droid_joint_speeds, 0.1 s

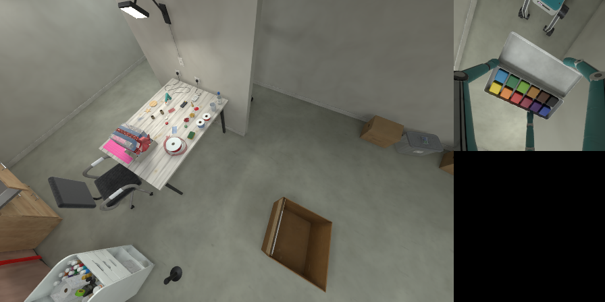R joints 85 15 -77 107 86 -103 2, 504 77 980, 0 0 -100, 0 100 0, 147, tips 0 -75 201, 70 42 200, -71 43 200. Torso joints 349. Base. Camera -1063 1941 2297, 27 -36 -89, -86 -51 -5

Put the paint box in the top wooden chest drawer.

[0.00, -0.01, 0.00, -0.03, 0.00, 0.00, -0.01, 0.25, 0.000, 0.000, 0.000, 0.000, 0.000, 0.000, 0.000, 0.000, 0.000, 0.000, 0.210, 0.001, 0.02]
